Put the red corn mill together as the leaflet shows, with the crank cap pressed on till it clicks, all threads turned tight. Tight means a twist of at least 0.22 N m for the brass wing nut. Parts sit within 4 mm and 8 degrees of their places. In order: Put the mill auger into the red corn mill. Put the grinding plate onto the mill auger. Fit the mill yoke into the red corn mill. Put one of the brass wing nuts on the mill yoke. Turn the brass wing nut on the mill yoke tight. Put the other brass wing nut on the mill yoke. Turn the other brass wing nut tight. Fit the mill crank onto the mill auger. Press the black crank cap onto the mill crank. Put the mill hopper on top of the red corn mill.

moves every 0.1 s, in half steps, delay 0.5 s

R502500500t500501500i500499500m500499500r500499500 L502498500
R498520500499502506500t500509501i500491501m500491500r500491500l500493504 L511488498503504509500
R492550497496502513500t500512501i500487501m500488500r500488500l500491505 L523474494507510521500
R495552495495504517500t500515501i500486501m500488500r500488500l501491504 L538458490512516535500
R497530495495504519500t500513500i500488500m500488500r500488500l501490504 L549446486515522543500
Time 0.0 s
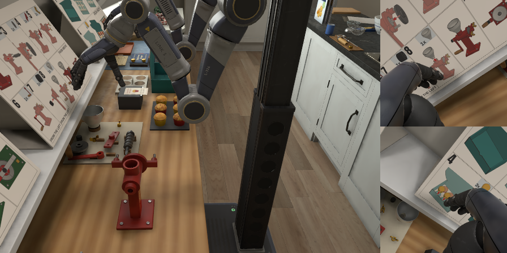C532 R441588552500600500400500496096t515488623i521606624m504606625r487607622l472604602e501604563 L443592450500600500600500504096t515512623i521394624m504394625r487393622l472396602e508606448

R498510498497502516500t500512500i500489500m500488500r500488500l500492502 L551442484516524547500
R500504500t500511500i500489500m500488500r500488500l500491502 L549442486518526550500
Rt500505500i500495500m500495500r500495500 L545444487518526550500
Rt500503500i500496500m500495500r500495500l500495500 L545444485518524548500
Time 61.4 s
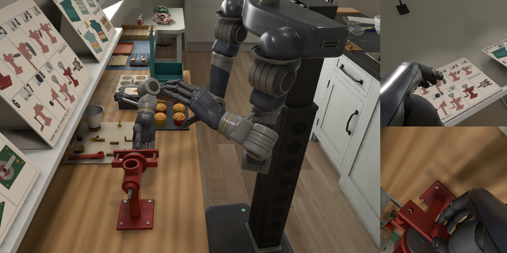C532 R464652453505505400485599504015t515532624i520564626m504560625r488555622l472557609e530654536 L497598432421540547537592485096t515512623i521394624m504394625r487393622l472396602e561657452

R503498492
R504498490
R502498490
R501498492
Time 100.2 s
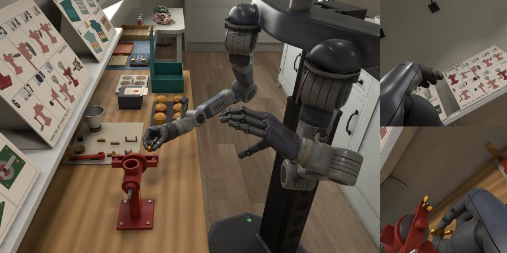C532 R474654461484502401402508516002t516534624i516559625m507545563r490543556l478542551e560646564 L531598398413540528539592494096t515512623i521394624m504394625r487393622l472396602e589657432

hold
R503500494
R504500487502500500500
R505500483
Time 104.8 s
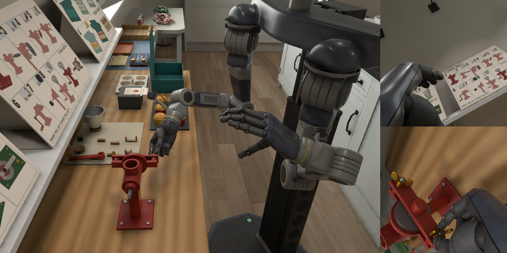C532 R478652449492504400452587508003t514533624i516558625m507545563r490543556l478542551e559656534 L531598398413540528539592493096t515512623i521394624m504394625r487393622l472396602e589657432

R501496504498496500500t501485500i499518499m500500504r500499504l500499503
R501496504498494500500t501488500m500497506r500497505l501498506
R501494504498492500500t501493500i500508500m499499507r500499506l500499504
R501494504498492500500m499500506l500500503
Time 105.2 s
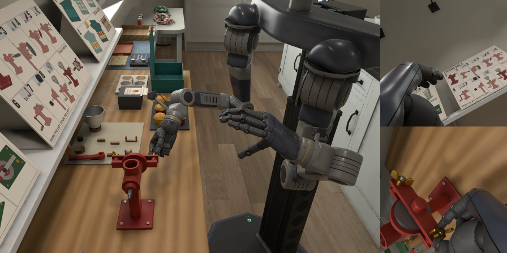C532 R478652448492504400452587508007t514531624i516561626m507545563r490543556l478542551e558656534 L531598398413540528539592494096t515512623i521394624m504394625r487393622l472396602e589657432

R501494504496494499500i500499500m500501505r500500504l500500502
R501494504496494499500i500499500r500500502
R501494504498492500500r500500502l501500501
R504494503498494500500l501500501
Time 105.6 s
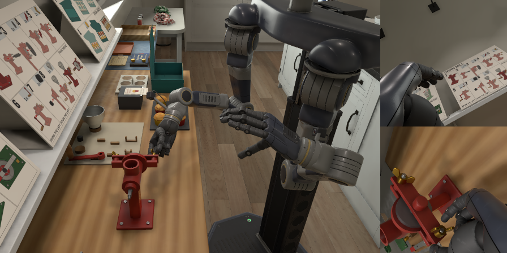C532 R478652448496503400452588505027t514518624i515577625m507543567r490541559l478540554e558656533 L531598398413540528539592494096t515512623i521394624m504394625r487393622l472396602e589657432

R516498503498496502500r500500501
R530502503
R534492502500500500500l500499501
R532480501
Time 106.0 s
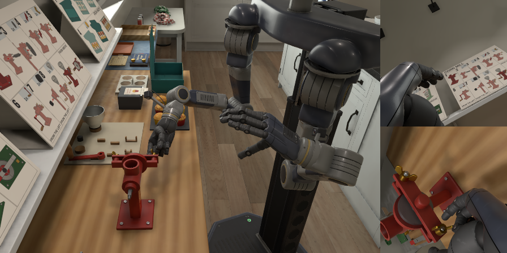C532 R479650449501501400452588500029t515516624i515578625m506543574r490540565l478540558e557656531 L531598398413540528539592494096t515512623i521394624m504394625r487393622l472396602e589657432

R520470501
R506464499i499496500
R488466498i500494500
R476472498i501493500
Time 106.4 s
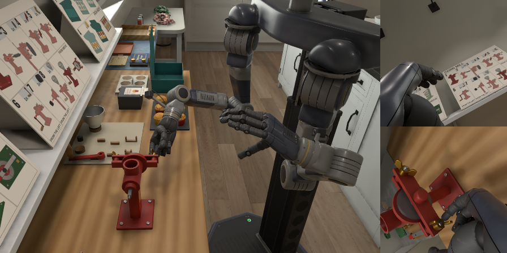C532 R482650449504500400452588498029t515516624i515578625m507543574r490540566l479540559e559656533 L531598398413540528539592494096t515512623i521394624m504394625r487393622l472396602e589657432

R464486500i502493500
R460502499i502495500
R466518498i502497500
R480532497
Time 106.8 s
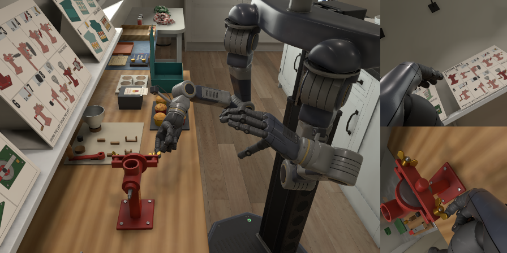C532 R485644449504500400453588498031t515516624i513582625m507543574r490540566l479539560e558656532 L531598398413540528539592494096t515512623i521394624m504394625r487393622l472396602e589657432

R498536500i501504500
R516534503i500506500
R530522503i500506500
R536510502i499506501
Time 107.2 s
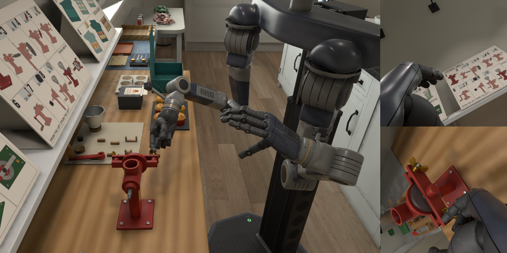C532 R480642449504500400453588498026t515516624i514572625m507543574r490540566l479539560e555657526 L531598398412540528539592494096t515512623i521394624m504394625r487393622l472396602e589657432

R538494502i498505501
R532478501
R520468499
R504464499i499496499
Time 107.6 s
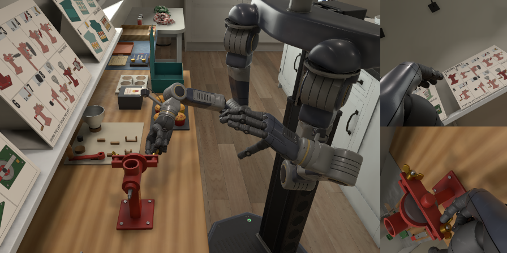C532 R479649449504500400452588498027t515516624i517573625m507543574r490540566l479539560e557656531 L531598398413540528539592494096t515512623i521394624m504394625r487393622l472396602e589657432

R488466500i499494499
R474472500i501492499
R462486500i502493500
R456502499i502495500
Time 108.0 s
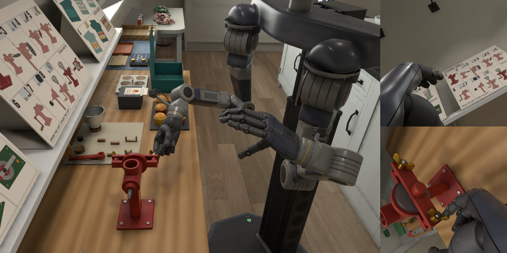C532 R485648449504500400452588498031t515516624i515582626m507543574r490540566l479539560e560656535 L531598398413540528539592494096t515512623i521394624m504394625r487393622l472396602e589657432

R466518498
R478528498i502501501
R490524500i501504501
Ri500505501
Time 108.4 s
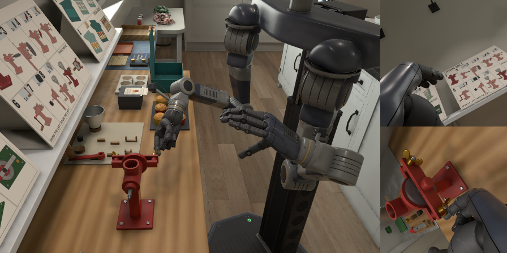C532 R484642449505501400453589498030t515516624i513579625m507543574r490540566l479539560e557657530 L531598398412539528539592494096t515512623i521394624m504394625r487393622l472396602e589657432

Ri499504500
Ri499504500
R504502501i499504500
R510514502i499504500
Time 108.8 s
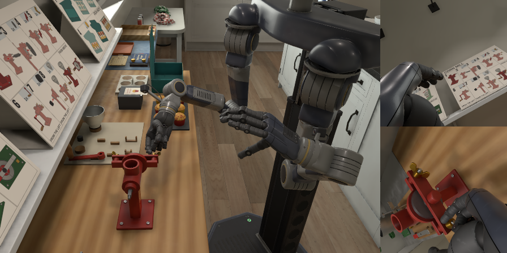C532 R477645449504500400452588498026t515516624i516572625m507543574r490540566l479539560e554657525 L531598398413540528539592494096t515512623i521394624m504394625r487393622l472396602e589657432

R520524501
R530520501
R536508502i499503500
R534492502
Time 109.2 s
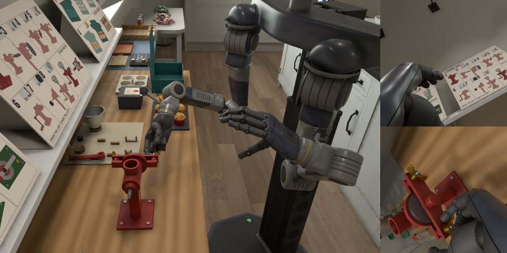C532 R477646449504500400452588498028t515516624i516575626m507543574r490540566l479539560e554657526 L531598398413540528539592494096t515512623i521394624m504394625r487393622l472396602e589657432

R530476501
R518466501i499498500
R502464500i499495499
R486468500i500493499
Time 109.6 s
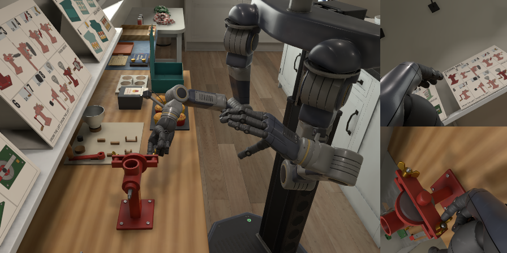C532 R480650449504500400452588498029t515516624i516578626m507543574r490540566l479539560e558656531 L531598398413540528539592494096t515512623i521394624m504394625r487393622l472396602e589657432

R474474500i501492500
R462486500i502493500
R460504497
R468520499i502497500
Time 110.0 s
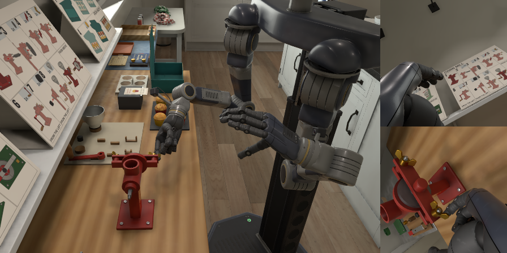C532 R486646449504500400452588498032t515516624i515584626m507543574r490540566l479539560e560656535 L531598398413540528539592494096t515512623i521394624m504394625r487393622l472396602e589657432

R480532499i501501501
R500538500i501504501
R516534503i500506501
R530520503i500506500
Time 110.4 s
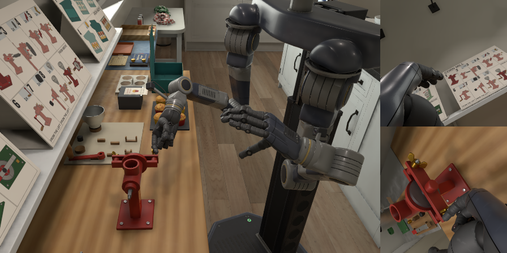C532 R482642449505501400453588498028t515516624i514576625m507543574r490540566l479539560e555657527 L531598398412539528539592494096t515512623i521394624m504394625r487393622l472396602e589657432

R538506502i499506500
R538492500
R530478501i498501500
R516468501
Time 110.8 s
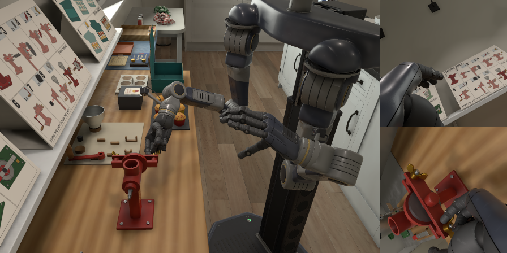C532 R477647448504500400452588498026t515516624i516572625m507543574r490540566l479539560e555657527 L530598398413540528539592494096t515512623i521394624m504394625r487393622l472396602e589657432

R502462498i498496500
R486466498i500494500
R474474500i501492500
R462488500i502493500
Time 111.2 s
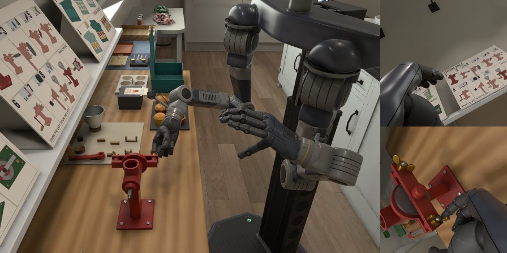C532 R484649449504500400452588498030t515516624i516581626m507543574r490540566l479539560e559656534 L531598398413540528539592494096t515512623i521394624m504394625r487393622l472396602e589657432

R458506497i502495500
R466520498i502497500
R482534499
R502538502i501504500
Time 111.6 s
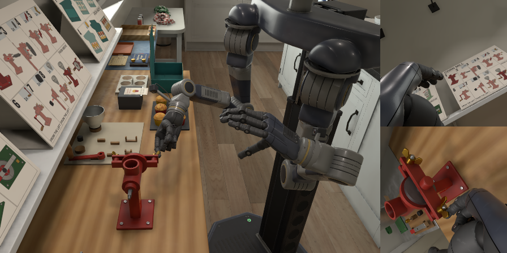C532 R485643448505501400453588498030t515516624i513580625m507543574r490540566l479539560e556657529 L531598398412540528539592494096t515512623i521394624m504394625r487393622l472396602e589657432

R518532503i500505500
R522520502i499506500
R522510502
R520504501i498505500
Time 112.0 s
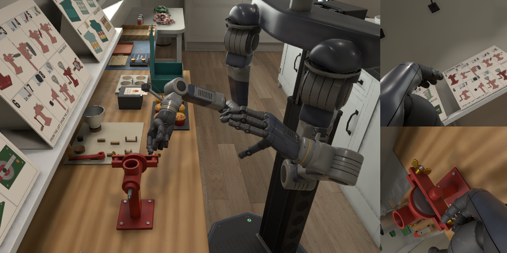C532 R478643448504500400453588498026t515516624i515571625m507543574r490540566l479539560e554657525 L531598398413540528539592494096t515512623i521394624m504394625r487393622l472396602e589657432

R520498501
R520492501
R522486502
R524484500i498496500
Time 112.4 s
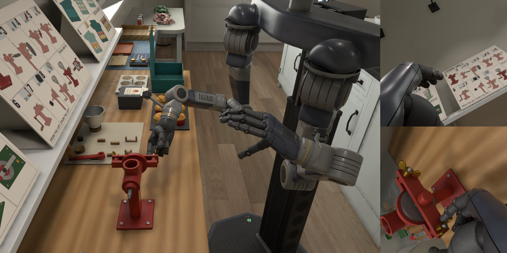C532 R480650448504500400452588498027t515516624i516575625m507543574r490540566l479539560e557657530 L531598398413540528539592494096t515512623i521394624m504394625r487393622l472396602e589657432

R524484500i498492500e499498516
R524484500i498488500e500498514
R524484500i498484499
Ri498480499
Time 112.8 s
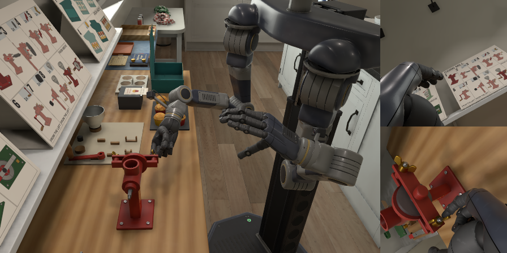C532 R483649448504500400452588498031t515516624i516582625m507543574r490540566l479539560e559656533 L530598398413540528539592494096t515512623i521394624m504394625r487393622l472396602e589657432

Ri498475499
R516492499i498472498
Ri499469497
Ri499467496
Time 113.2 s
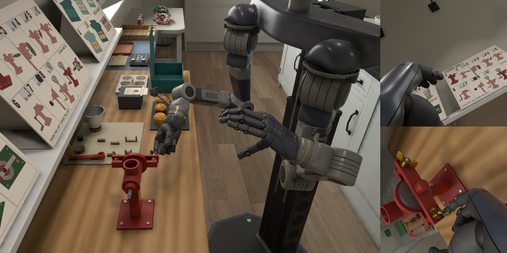C532 R485647448503500400452587499036t515516624i516591625m507543574r490540566l479539560e559656536 L530598398413540528540592494096t515512623i521394624m504394625r487393622l472396602e589657432

Ri500465496
Ri501464495
Ri502463494
R522486500i502462493
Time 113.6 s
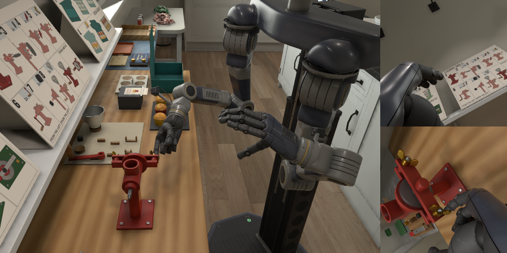C532 R485647449503500400451587499036t515516624i516592625m507543574r490540566l479539560e560655537 L530598398413540528540592494096t515512623i521394624m504394625r487393622l472396602e589657432

R522484500i503461492
R523484498i503460491
hold
hold
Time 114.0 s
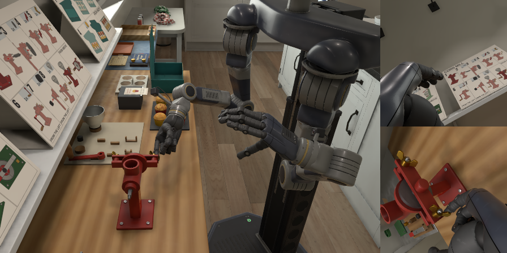C532 R485647449503501400451587499034t515516624i515588625m507543574r490540566l479539560e560655537 L530599398413540528540592494096t515512623i521394624m504394625r487393622l472396602e589657432

hold
hold
hold
R512498498
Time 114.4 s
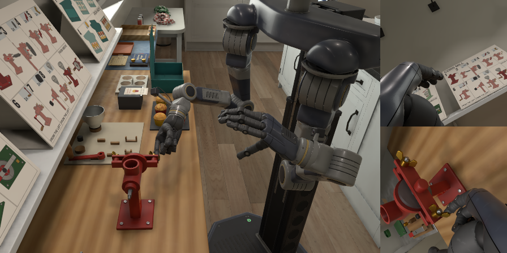C532 R485647449503501400452587500033t515516624i515587625m507543574r490540566l479539560e560655537 L530599398413540528540592494096t515512623i521394624m504394625r487393622l472396602e589657432

R504510501
R505506517
R510496538
R510490550i504473492
R504486549
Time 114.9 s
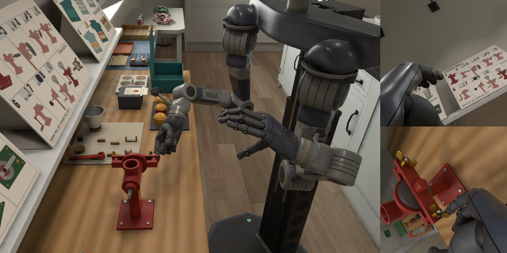C532 R485647449503501400451587499033t515516624i514585625m507543574r490540566l479539560e560655537 L530599398413540528540592494096t515512623i521394624m504394625r487393622l472396602e589657432

R499500530i498513505
Ri497525508
Ri497525506
R500498500i499514502
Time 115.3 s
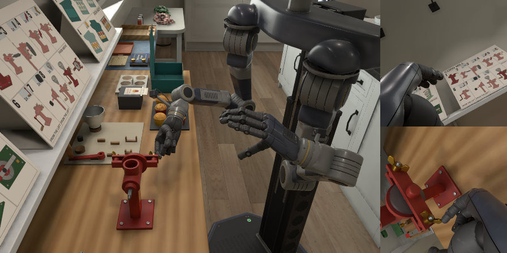C532 R485650453504500400452588498020t515516624i516560622m507543574r490540566l479539560e561655538 L531599398413540528539592494096t515512623i521394624m504394625r487393622l472396602e589657432

hold
hold
hold
Lr500502500
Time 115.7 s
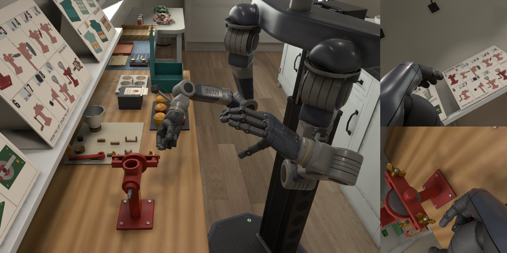C532 R485649458504500400452588498026t515516624i515572625m507543574r490540566l479539560e563654540 L530599398413540528540592494096t515512623i521394624m504394625r487393622l472396602e589657432

Li501500500m501500500r500520501l501508504
Li502500500r501552487l503537506
Li502500500m502500500r502562457l507561486
Lr502541447l506553460
Ll504526456
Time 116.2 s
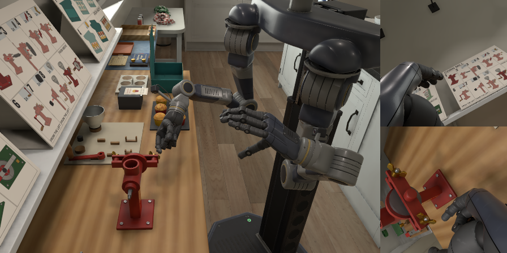C532 R485649458504500400452588498029t515516624i515577625m507543574r490540566l479539560e563654540 L531598398413540528539592494096t515512623i521394624m504394625r487393622l472396602e589657432

Lr501501488l500503475
Lr500500498l500500492
R503496505 L500502502t500496501i501507501m500504500r500500497l501499495
R513480520493498505500 L481522503497504495500t500488501i500515501m500512500
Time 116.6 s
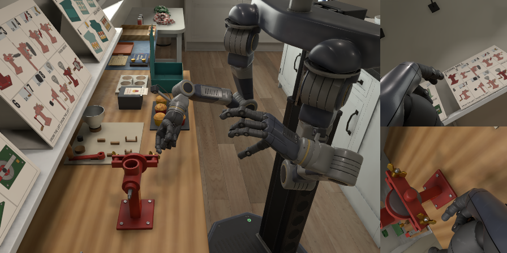C532 R485649458504500400452588498029t515516624i515577625m507543574r490540566l479539560e563654540 L531598398413540528539592494096t515512623i523395624m505394625r488447606l475436607e589657432

R526464541488498510500 L461546506494508489500i500514501m500512500
R535448559483498515500 L444566509491512482500t500487500i500511500m500512500l500500499
R541438570479496519500e563464559 L435580511487514480500t500488500i500511500m500512500
R542436574477496518500 L429584510487516480500t500487500i500511500m500512500
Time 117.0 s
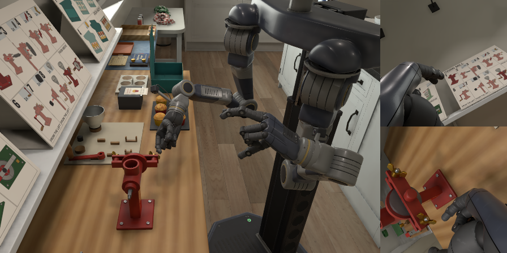C532 R485649458504500400452588498029t515516624i515577625m507543574r490540566l479539560e563654540 L531598398413540528539592494096t515512623i523394624m506394625r490460570l478461564e589657432

R544434574477496518500 L430580508487516480500t500487500i500511500m500512500
R545434572477496518500 L446562505490512484500t500490500i500505500m500510500
R543434572477496518500 L469540503494506489500t500497500i500504500m500505500
R543434572476496520500 L488518502t500498500m500503500
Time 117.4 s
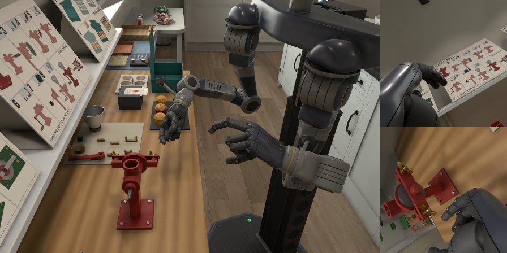C532 R490642466505493400447584491029t515516624i515577625m507543574r490540566l479539560e570651547 L523608399418547531546588488075t515499624i523411626m506407625r490460566l479461560e590657432

R545434572476494520500 Li500503500
R545434572476494520500 Lt500491499i500506499m500505499r500499498l500500498
R542434574477496518500 Lt500498500i500501500m500502500r500499500l500500499
R542434574477496518500 Li500498500m501500500l501500500
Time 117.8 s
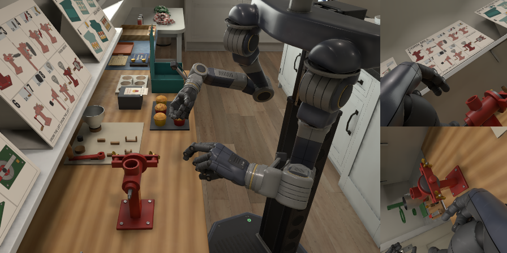C532 R499627482510478403436574477029t515516624i515577625m507543574r490540566l479539560e585642554 L509625401429561535555579475046t515484624i523424626m506422625r490460566l479461560e588657429

R541436570477494518500 Lm500498500r500500501l500500501
R532452554481494515500 Lt500502500l500500501
R519470534486496510500
R510484516
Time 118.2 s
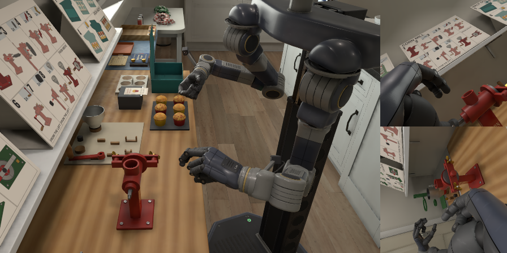C532 R508612498517464408428559464029t515516624i515577625m507543574r490540566l479539560e595637550 L507628401431563535557578473039t515480624i523427625m506426625r490460566l479461559e588657428

hold
hold
hold
B501499497
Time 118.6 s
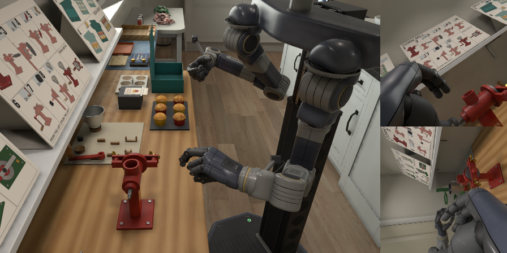C532 R517599512524454414422544455029t515516624i515577625m507543574r490540566l479539560e597638546 L507628401431563535557578473039t515480624i523426625m506426625r490460566l478461560e588657428

B503497489
R500500502 B505493477
B508489464
B511486454
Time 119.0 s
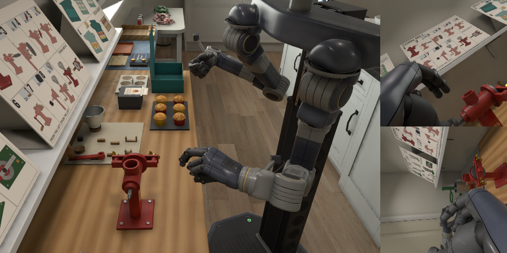C532 R518597514525452416422541453029t515516624i515577625m507543574r490540566l479539560e596638546 L507628401431563535557578473040t515481624i523425625m506426625r490460566l478461560e588657428

B513483444
B515480436
B516478430
B517477426
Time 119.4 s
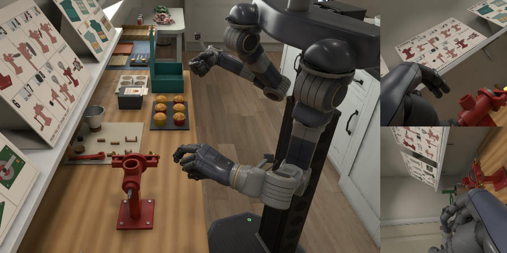C532 R517597520520452415419541458029t515516624i515577625m507543574r490540566l479539560e597638547 L499628408433563540555578470040t515481624i523425625m506426625r490460566l478461560e581657430

B517477424
B517477423
B516477425
B516478429
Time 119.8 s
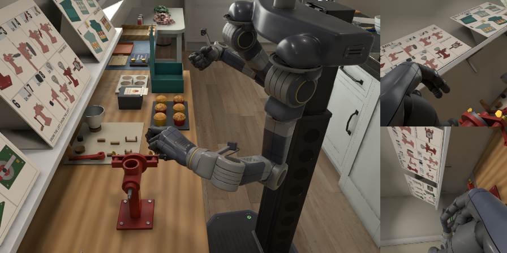C532 R516597539504452412413541474029t515516624i515577625m507543574r490540566l479539560e600638550 L477628432442563551549578460040t515481624i523425625m506426625r490460566l478461560e562657439

B515480435
B513482443
B511485452
B509489462
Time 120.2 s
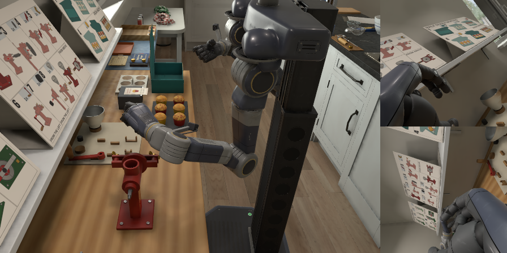C532 R519597559486452414409541492029t515516624i515577625m507543574r490540566l479539560e604638552 L460628462453563562540578451040t515481624i523425625m506426625r490460566l478461560e547657449

B506493473
B503496486
hold
hold
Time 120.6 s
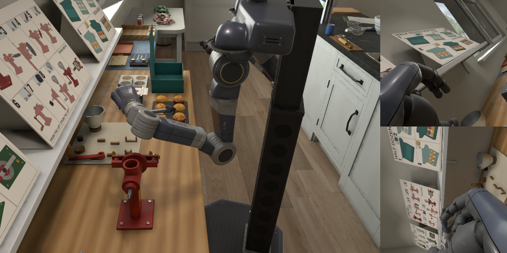C532 R526598577470452418409541509029t515516624i515577625m507543574r490540566l479539560e608638554 L450628493466563570530577444040t515481624i523425625m506426625r490460566l478461560e532657464

hold
hold
hold
L493526507494504499500
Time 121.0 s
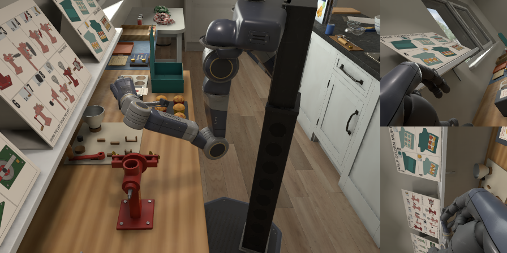C532 R530597582464452420410541515029t515516624i515577625m507543574r490540566l479539560e610638555 L448628504471563572526577442040t515481624i523425625m506426625r490460566l478461560e526657472

L482554511487510496500
L473576516481514493500
L468588519477514492500
L468594519475516492500
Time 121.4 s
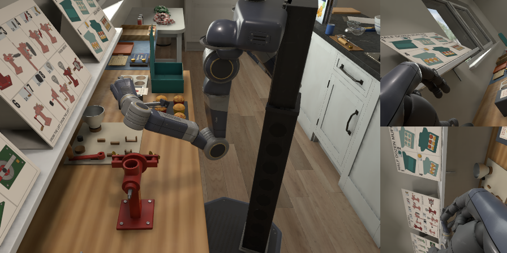C532 R530597582464452420410541515029t515516624i515577625m507543574r490540566l479539560e610638555 L448628504471563572526578442040t515481624i523425625m506426625r490460566l478461560e526657471

L467594517473516491500
L462592508471518491500
L457588493467520490500
L450576469463524490500
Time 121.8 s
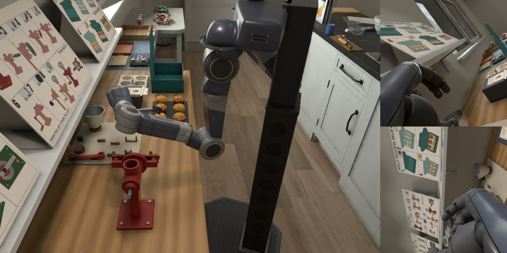C532 R530597582464452420410541515029t515516624i515577625m507543574r490540566l479539560e610638555 L443641506479572567524570432040t515481624i523425625m506426625r490460566l478461560e523657472

L445560450461526489500
L444544434462524487500
L447534428464524488500
L461520443473518491500
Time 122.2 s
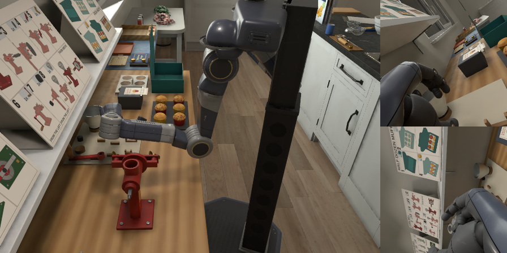C532 R530597582464452420410541515029t515516624i515577625m507543574r490540566l479539560e610638555 L436662509492585552517553417040t515481624i523425625m506426625r490460566l478461560e514656472

L478510464483510495500
L493504483490504498500
L499500496
hold
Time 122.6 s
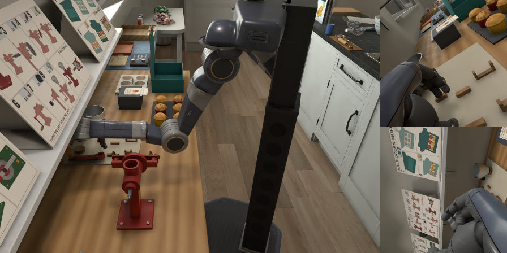C532 R529597582464452420410541515029t515516624i515577625m507543574r490540566l479539560e610638555 L423676494510597524502523403040t515481624i523425625m506426625r490460566l478461560e488646468

hold
hold
hold
L504508501
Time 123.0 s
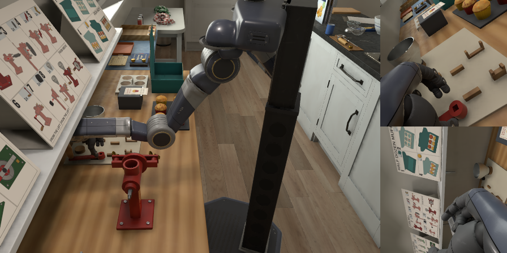C532 R529597582464452420410541515029t515516624i515577625m507543574r490540566l479539560e610638555 L420678489514598515497515401040t515481624i523425625m506426625r490460566l478461560e482642466

L506520501
L508528503
L508530503
L506524503
L504514503
